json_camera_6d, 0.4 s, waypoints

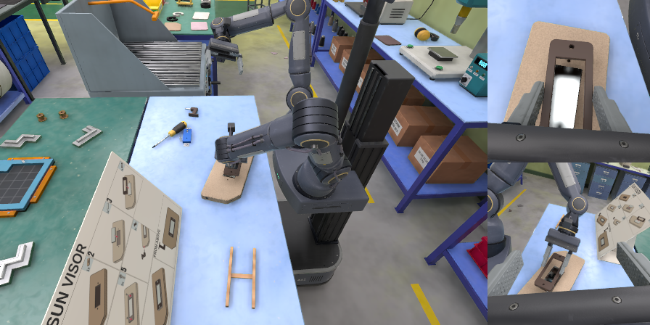R -67 -350 994, 12 86 -49, -92 -8 -37, 110. L -35 -20 1033, 7 8 99, 99 12 -8, 56. Camera 787, 4 -72 -70
{"right": {"position": [-0.067, -0.350, 0.994], "rotation": [0.360, -0.497, -0.789, -0.925, -0.079, -0.373], "gripper": 0.110}, "left": {"position": [-0.035, -0.020, 1.033], "rotation": [0.128, -0.989, 0.071, 0.990, 0.122, -0.076], "gripper": 0.056}}

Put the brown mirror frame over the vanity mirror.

{"right": {"position": [-0.067, -0.351, 0.994], "rotation": [0.361, -0.498, -0.789, -0.924, -0.079, -0.373], "gripper": 0.110}, "left": {"position": [-0.038, -0.021, 1.060], "rotation": [0.195, -0.979, 0.055, 0.972, 0.185, -0.145], "gripper": 0.052}}
